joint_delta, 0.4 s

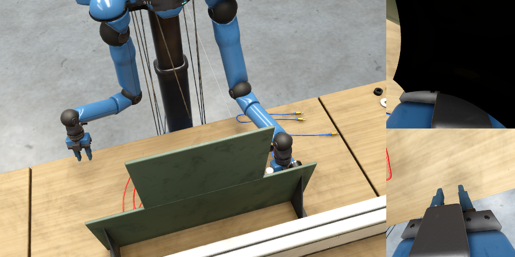R joints 59 -4 122 12 -107 -44, 295 -491 133, 26 -5 -97, -18 -98 0, 37. L joints 13 21 77 5 -77 -13, 627 325 69, 36 0 -93, 1 -100 0, 15. Torso joints 833. Base. Camera 1206 -141 1473, -56 10 -82, 25 97 -6

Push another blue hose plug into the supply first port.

R499501499500500500500 L501498506502501499485 B501500499
